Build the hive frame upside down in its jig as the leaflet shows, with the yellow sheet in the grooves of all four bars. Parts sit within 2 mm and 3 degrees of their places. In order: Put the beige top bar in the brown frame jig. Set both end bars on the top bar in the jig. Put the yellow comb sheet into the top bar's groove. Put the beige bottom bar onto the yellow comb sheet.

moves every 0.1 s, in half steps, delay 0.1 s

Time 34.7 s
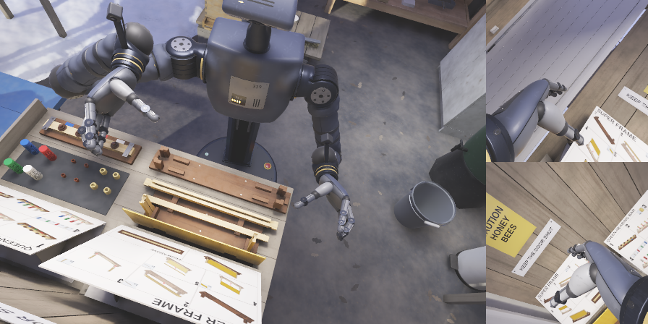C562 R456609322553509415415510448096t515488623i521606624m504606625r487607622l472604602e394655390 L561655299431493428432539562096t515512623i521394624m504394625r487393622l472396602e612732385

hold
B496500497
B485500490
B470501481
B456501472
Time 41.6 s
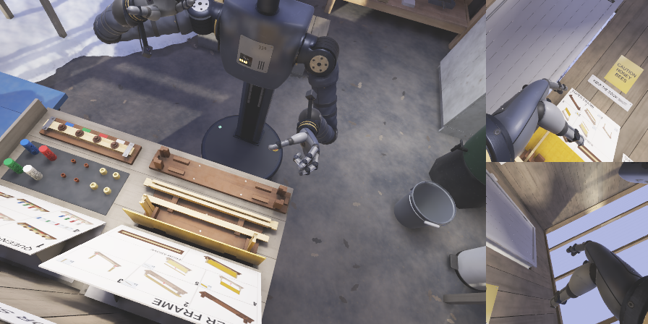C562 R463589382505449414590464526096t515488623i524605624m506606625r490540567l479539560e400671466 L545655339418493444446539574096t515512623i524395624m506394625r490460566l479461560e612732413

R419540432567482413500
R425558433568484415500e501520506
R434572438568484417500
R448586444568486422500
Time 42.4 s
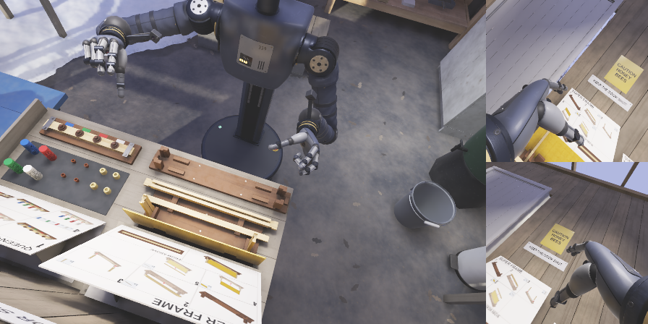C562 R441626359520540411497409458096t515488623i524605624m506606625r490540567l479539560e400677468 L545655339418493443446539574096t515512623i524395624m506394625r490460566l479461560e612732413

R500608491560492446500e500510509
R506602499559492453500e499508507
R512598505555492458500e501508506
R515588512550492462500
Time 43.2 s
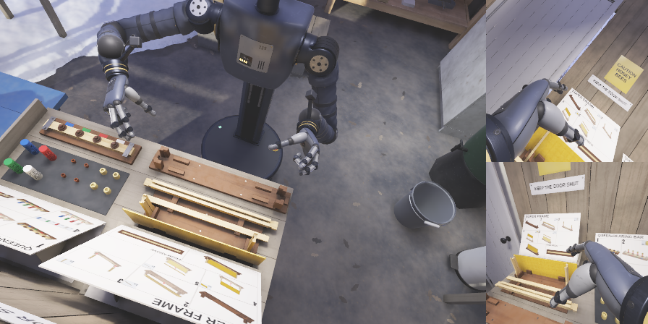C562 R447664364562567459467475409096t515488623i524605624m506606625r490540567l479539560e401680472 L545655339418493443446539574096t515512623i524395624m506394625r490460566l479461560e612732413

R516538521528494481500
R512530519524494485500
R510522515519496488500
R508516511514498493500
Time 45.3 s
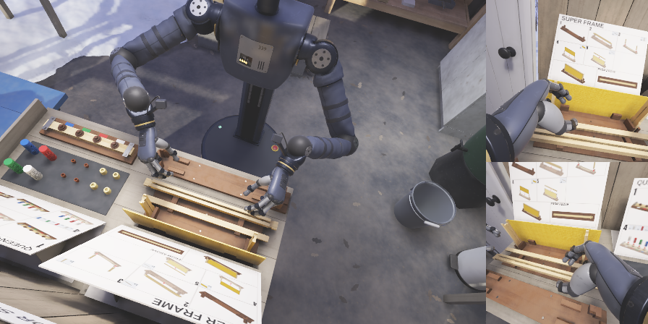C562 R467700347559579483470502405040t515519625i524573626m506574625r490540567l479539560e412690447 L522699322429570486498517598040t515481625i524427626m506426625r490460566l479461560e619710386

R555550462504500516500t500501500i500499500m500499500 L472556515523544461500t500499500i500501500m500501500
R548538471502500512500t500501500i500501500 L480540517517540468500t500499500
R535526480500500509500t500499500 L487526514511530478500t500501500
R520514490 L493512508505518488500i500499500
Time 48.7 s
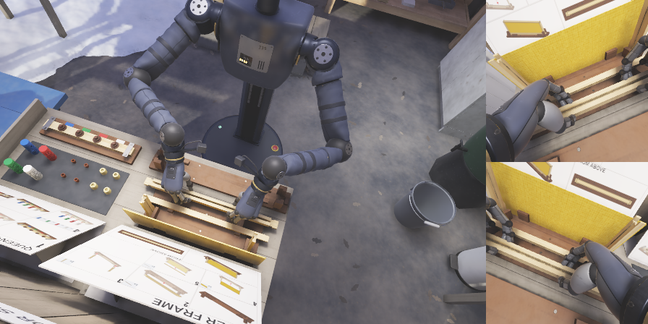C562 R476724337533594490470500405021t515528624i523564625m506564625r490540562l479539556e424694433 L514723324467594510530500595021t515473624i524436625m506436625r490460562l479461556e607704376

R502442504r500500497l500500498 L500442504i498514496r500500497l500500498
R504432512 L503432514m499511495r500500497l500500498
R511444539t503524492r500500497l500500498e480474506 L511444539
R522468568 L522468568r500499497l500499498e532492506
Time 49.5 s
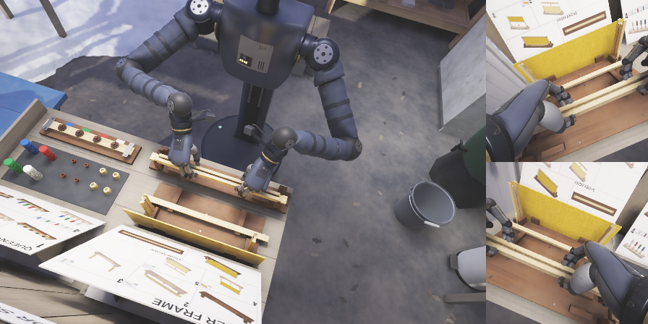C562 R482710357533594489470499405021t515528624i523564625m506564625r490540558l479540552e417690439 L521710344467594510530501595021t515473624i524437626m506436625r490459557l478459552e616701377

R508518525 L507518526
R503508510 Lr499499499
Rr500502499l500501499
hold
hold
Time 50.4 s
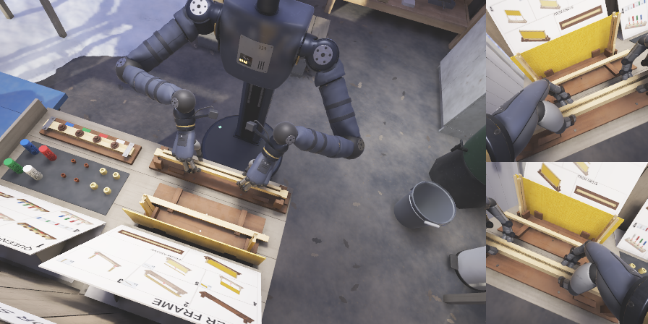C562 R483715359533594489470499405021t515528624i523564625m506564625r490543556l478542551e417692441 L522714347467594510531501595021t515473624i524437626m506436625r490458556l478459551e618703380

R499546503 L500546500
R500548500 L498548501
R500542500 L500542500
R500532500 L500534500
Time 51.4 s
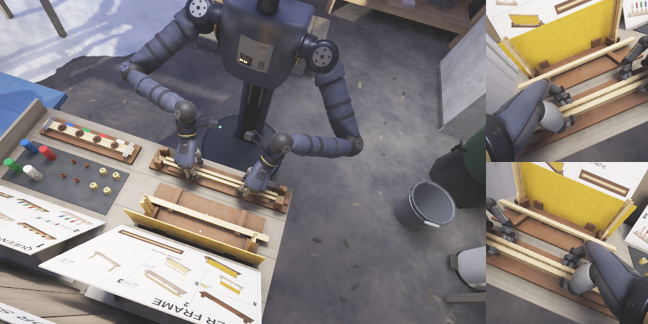C562 R483726360533594489470499405022t515527624i524564625m506565625r490543556l478542551e418698444 L522726347467594510531501595022t515474624i524436626m507436625r490457556l478459551e620707385

Rt500498500i499502500m500502500 Lt500502500i500498500m500498500r500501500
Rt500497500i499503500m500503500 Lt500503500i500497500m500497500
R500500500t500497500i500504500m500504500 Lt500503500i500496500m500496500
Rt500495500i500505500m500506500r500500503l501498502 L500498500t500506500i500492500m500494500r500500503l500500502
Ri501505500r500499504l500499502 Lt500503500m500495500r500501503l500501503
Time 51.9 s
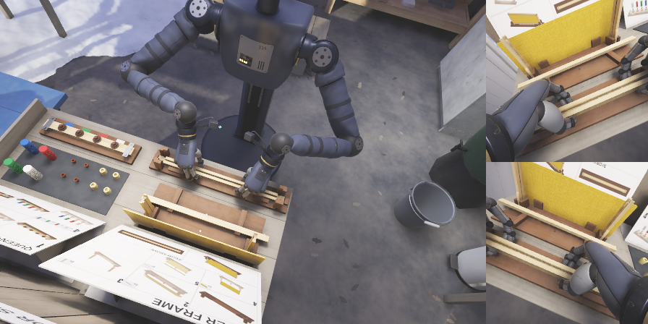C562 R483727360533594489470499405030t515523624i523569625m506569625r490543556l478542551e418698444 L522727347467594510531500595030t515477624i524432626m507432625r490458556l478459551e620707385

Rt500498500r500498507l500499504 Li500496499r500501507l501502506
Rl500499503 Lm500498500l500501503
Rr500501503l501498504
Rr500500502l501499503 Lr500500502l500500502
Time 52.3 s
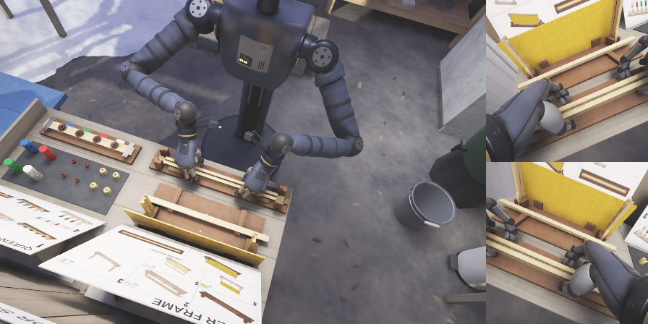C562 R483726360533594489470499405037t515521624i524573625m506572625r490541563l478540555e418698444 L522726347467594510531500595038t515480624i524427625m507427625r490460563l478460556e620707384

Rr500500502l501499504 L500498500r500500502
R500498500r500499502l500500502 Li500501500r500500502
R500496500l500500502 L500496500l501500502
R500478500 L500478500
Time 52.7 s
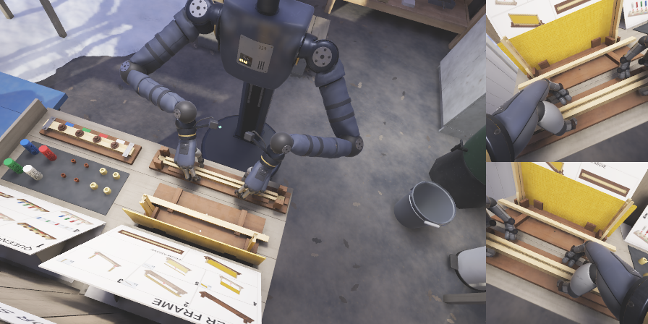C562 R483726360533594489470499405037t515521624i524573625m506572625r490541565l479539559e418698444 L522726347467594510531500595038t515480624i524427625m507427625r490460565l478460558e620707384

R500454500 L500452500499500498500
R493432495496490509500 L503432492491510496500
R483422489489476522500e484444481 L506424481481524490500
R476432483484466533500 L510434472472536485500
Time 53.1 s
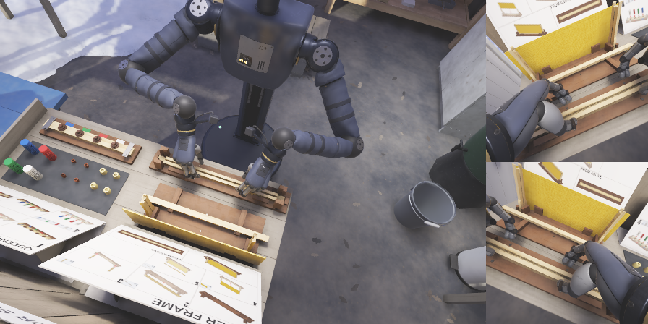C562 R482716359529595488475495403037t515521624i524573625m506572625r490540566l479539560e416691441 L522715346470595507536504593037t515480624i524428625m507427625r490460566l479460559e619701379

R471452479480460540500 L514452466466542482500
R468466478479456542500 L515466463463544481500
R467472479477456543500 L515470463463546481500
R467474479477456542500 L515474463465546480500
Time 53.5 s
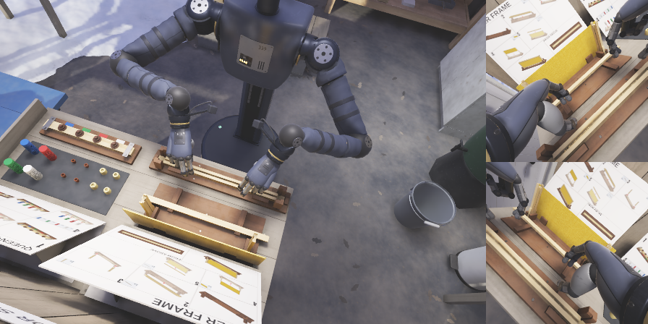C562 R475706354505598479509479403037t515521624i524573625m506572625r490540566l479539560e412682442 L526706338483598490563519575037t515480624i524428625m507427625r490460566l479460559e623693377

R465476480478456541500 L516476462463546481500
R466476477479456542500 L515476460463546481500
R466478477477456543500 L515476459463546481500
R466480473477456542500 L514476457463546481500
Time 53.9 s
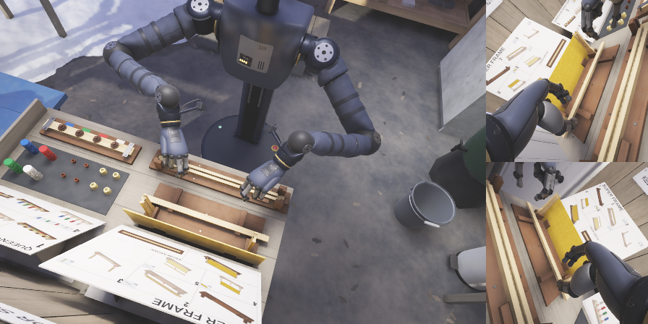C562 R467700349485591462547473416037t515521624i524573625m506572625r490540566l479539560e408677445 L529700329490594469587524543037t515480624i524428625m507427625r490460566l479460559e627688376

R464482469477456542500 L512480453463548481500
R462484466477456543500 L509482448463548481500
R462486461477456543500 L506482443463546481500
R463490456479456542500 L503484440464544483500
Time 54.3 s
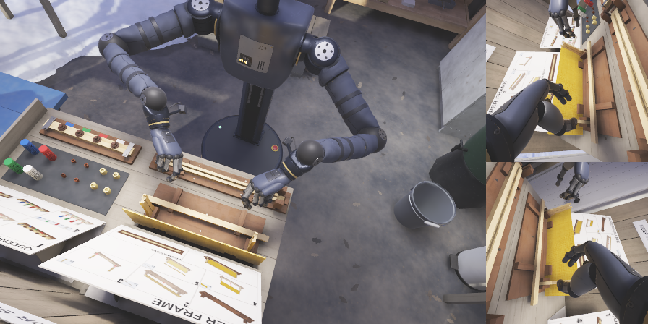C562 R459696341474576441578481440037t515521624i524573625m506572625r490540566l479539560e406671447 L531695317488585448598517505037t515480624i524428625m507427625r490460566l479460559e627683375

R463494454480458540500 L502486438466544482500
R470494459483466532500 L499490446471536483500
R477496469486474525500e503486492 L499494460478526489500
R489498483492484515500 L499496480488516495500
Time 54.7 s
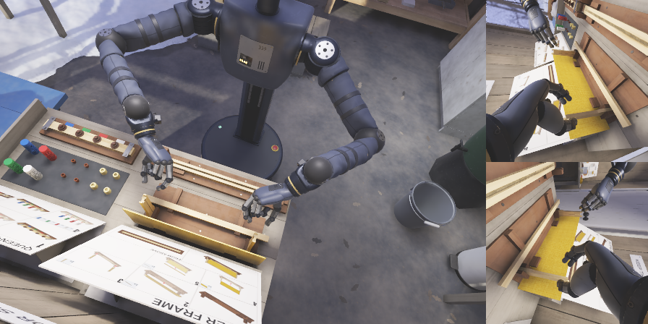C562 R452694331475561425594497466037t515521624i524573625m506572625r490540566l479539560e407667445 L531692305481573435597502474037t515480624i524428625m507427625r490460566l479460559e622682372

L501496493495506498500
hold
hold
R492514484t500502500i500498500m500498500 L495518487t500498500i500501500m500502500
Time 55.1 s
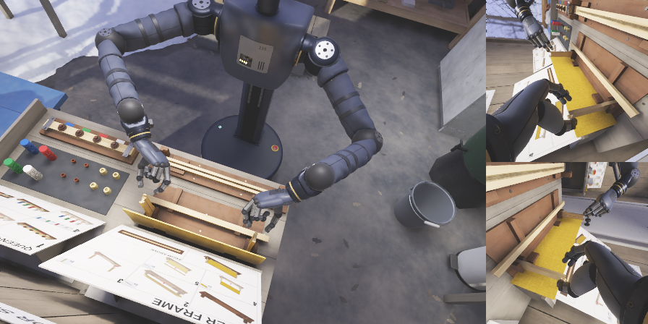C562 R451693330476558422596500470037t515521624i524573625m506572625r490540566l479539560e407667445 L531692303479571433595500470037t515480624i524428625m507427625r490460566l479460559e621682371

R485526467500502500500t500504500i500495500m500495500 L491534471t500496500i500504500m500505500
R486532460 L489542465
R488528464t500504500 L490536467t500496500i500504500m500504500
R492518480 L495520482500498500500t500499500i499500500m500501500
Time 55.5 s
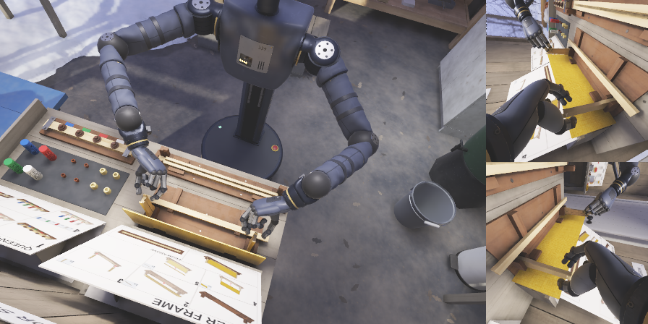C562 R448699323475558422595500470029t515524624i524568625m506568625r490540566l479539560e410670440 L529698297479571433595500470030t515476624i524431625m507431625r490460566l479460559e617685370

Rt501510498i499495499m500495499r500500498l500500498 L500506496t500491498i499503499m500504498r500500499l500500499
Rt500502500i500498500m500499500r500499500l501500500 Lt500499500i500500501m500501500r500500501l500501500
Rt500509498i499494499m500495499r500500499l500500498 Lt501491498i500504499m500505498r500500499l500500499
Rt499496502i500502501m500503501r500500501l500500501 Lt499497501i498505500m498505501r500500497l500500498
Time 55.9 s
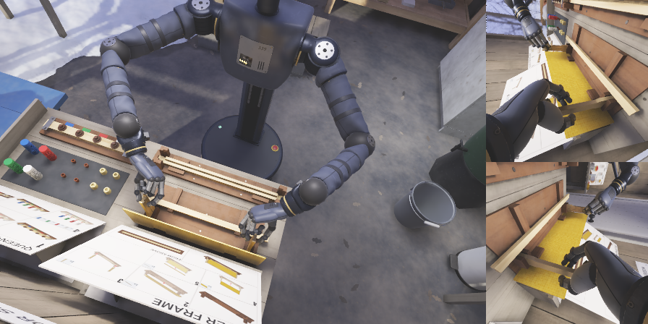C562 R447700322475558422595500470020t516530623i524565625m506565625r490540565l479539559e410671440 L529700296479571433596500471023t515471623i523433625m507434624r490460566l479461559e616685370

Rt499496501 Lt499492501i498505500m498505501
Lt500493501i499505500m498505501
Lt501492500i500505500m499506500
Li500505500m500507499
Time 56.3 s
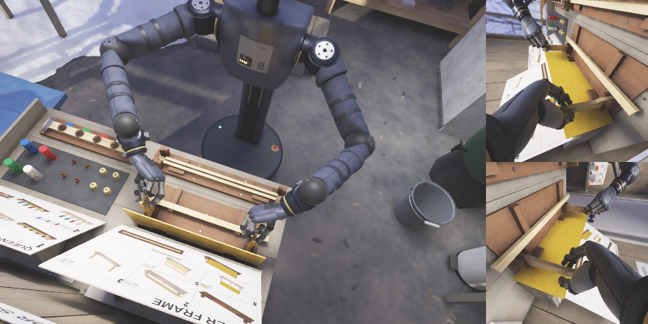C562 R447700322475558422595500470025t515527624i523567626m506568625r490540566l478539560e410671440 L529700296479571433596500471008t515463624i522439625m504440625r490460563l478461557e616685370

Lt501492499i499505500m500507498
Lt501488497m500508497
Lt501484495i499505499
Lt501483494i500505499
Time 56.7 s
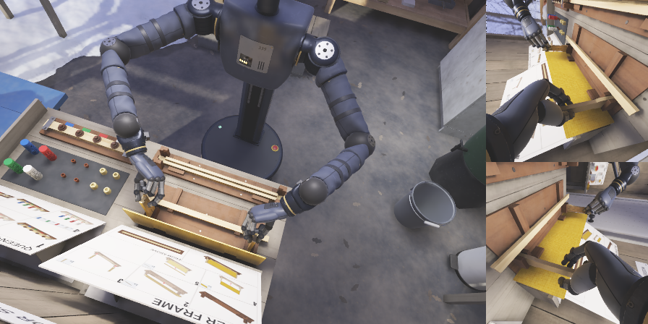C562 R447700322475558422595500470025t514527624i523567626m506568625r490540566l478539560e410671440 L529700296479571433596500471005t515462625i521442626m503442626r490460563l478461557e616685370

Lt501483494
Lt501483494i500505499
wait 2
Rt501510500i498495500m498495501
hold
Rt501510500i499495500m498494500
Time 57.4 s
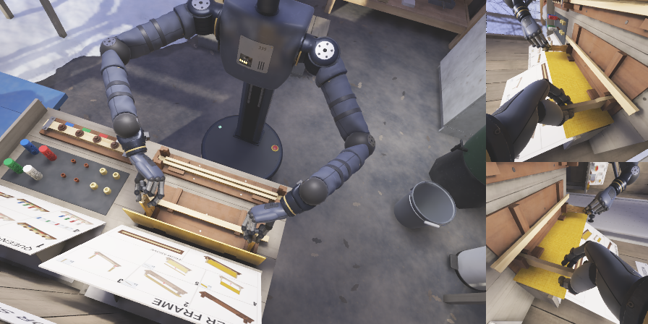C562 R447700322475558422595500470015t515534624i522563626m504564626r490540566l478539560e410671440 L529700296479571433596500471005t515461625i521442626m503442626r490460563l478461557e616685370

Rt501508500i499495500m500492499
Ri500495499m500492498
Rt501505499i499493499m500492498
Rt501508497i500493498m500491496
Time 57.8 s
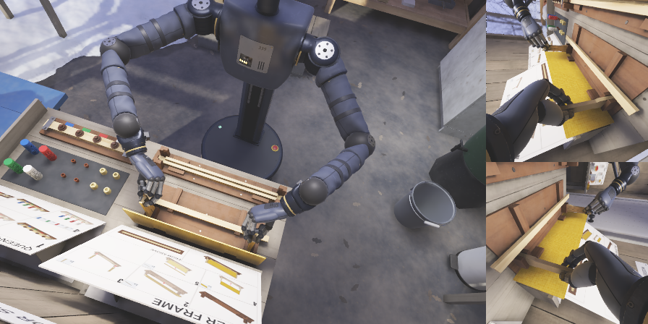C562 R447700322475558422595500470006t516537625i521559626m504558626r490540566l478539560e410671440 L529700296479571433596500471005t515461625i521442626m503442626r490460563l478461557e616685370

Rt500507497i500494499
Rt499509497m501493497
Rt499513496
Rt500516495
Rt500519493
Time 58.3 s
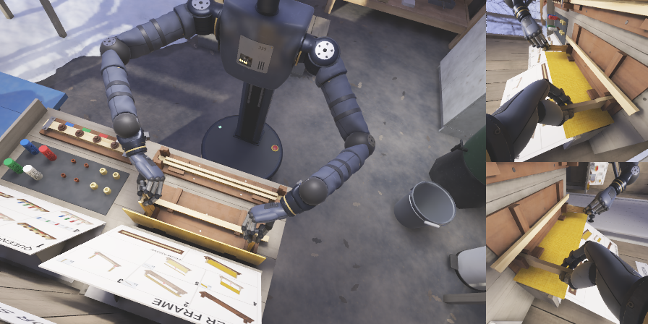C562 R447700322475558422595500470005t516537625i522557626m504557626r490540566l478539560e410671440 L529700296479571433596500471005t515461625i521442626m503442626r490460563l478461557e616685370

R500496500 L500496500
R500480500 L498478501e500484496
R499458498 L497458499
R500440500 L500440500
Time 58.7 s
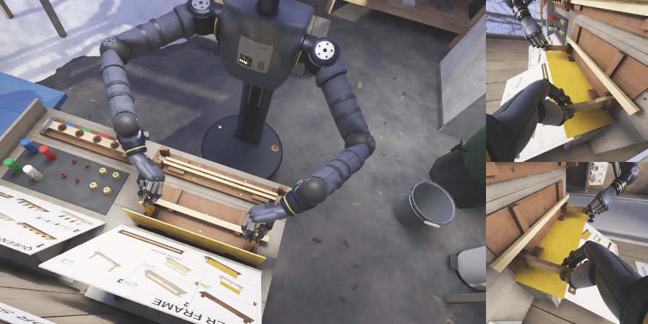C562 R447697322475558422595500470004t516538624i522558626m504558626r490540566l478539560e410669439 L528697296479571433596500471005t515461625i521442626m503442626r490460563l478461557e616683369

R501434506 L501432506499500498500
R511434530503500505500 L508434532498500492500
R522446559505500513500 L516446561495500487500
R531468585507500521500e477452542 L526470588493500479500
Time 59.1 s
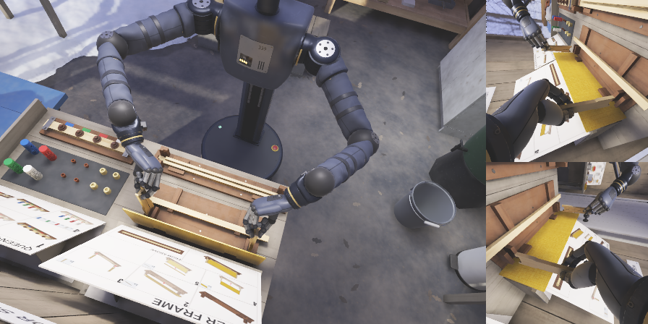C562 R449684325474558423595503470004t516539624i522559627m504558626r490540566l478539560e408662442 L529684300482571432595496470004t515461625i521441627m503442626r490460563l478461557e618677369

R537492602508500525500e475462547 L529490604492500475500e549476520
R538504608509502527500 L530504610492500472500
R540508608509502527500 L529506611492502472500
R538508604509500527500 L528508610493502474500
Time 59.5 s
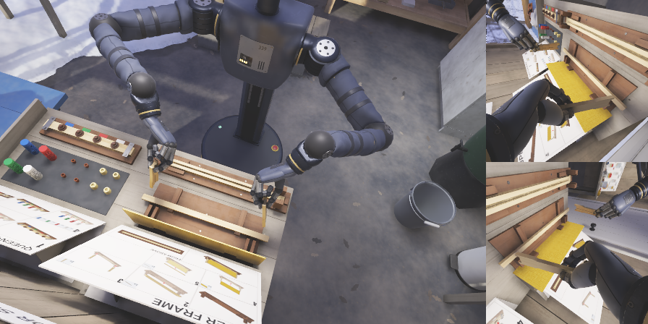C562 R456682347462556426593522470004t516539624i522559627m504558626r490540566l478539560e404656451 L536682322494568427593477471004t515461625i521440627m503442626r490460563l478461557e628672373

R536508599508500525500 L528508601494500476500
R527512578506500515500 L523514578496500484500
R518518552504500507500 L516518553
R508514523 L508514525501500497500
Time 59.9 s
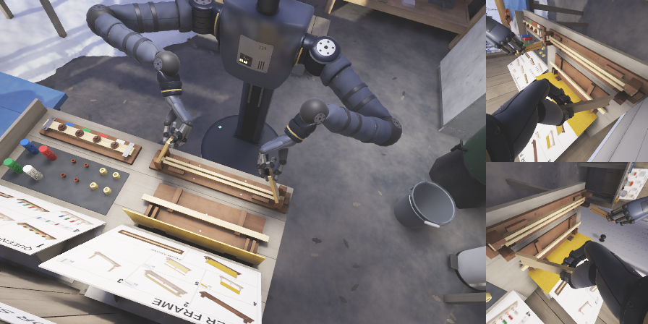C562 R463684366455553428588536471004t516539624i522559627m504558626r490540566l478539560e402654455 L542684341503565424589463472004t515461625i521440627m503442626r490460563l478461557e633671376

R504506507
hold
L498500501502500499500
hold
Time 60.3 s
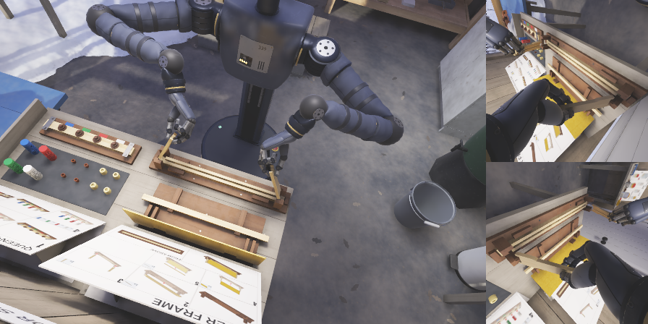C562 R463685368454553429588537471004t516539624i522559627m504558626r490540566l478539560e402654456 L542685342504565424588462472004t515461625i521440627m503442626r490460563l478461557e633671376

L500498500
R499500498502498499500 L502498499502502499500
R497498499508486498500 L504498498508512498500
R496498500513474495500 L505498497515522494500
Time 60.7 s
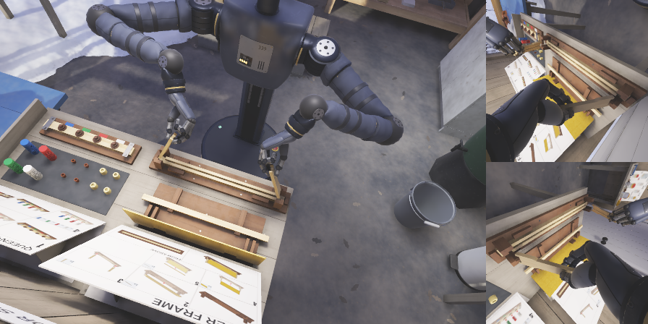C562 R463685368456554429589537473004t516539624i522559627m504558626r490540566l478539560e402654456 L543685342503566425588462470004t515461625i521440627m503442626r490460563l478461557e633671376

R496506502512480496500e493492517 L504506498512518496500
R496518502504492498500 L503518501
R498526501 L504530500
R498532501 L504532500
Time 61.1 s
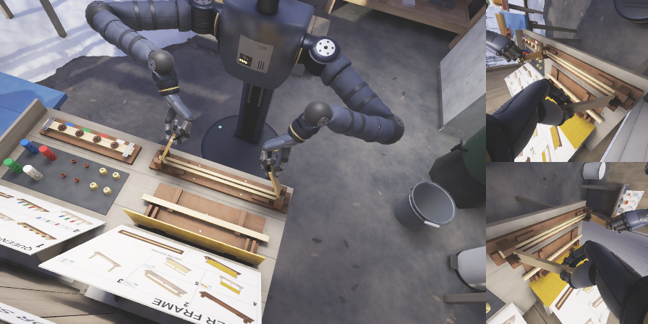C562 R463688368465559427592537486000t515547622i522557626m504553624r490540566l478539560e401654459 L543688342497571430583463459004t515461625i521440627m503442626r490460563l478461557e635671378

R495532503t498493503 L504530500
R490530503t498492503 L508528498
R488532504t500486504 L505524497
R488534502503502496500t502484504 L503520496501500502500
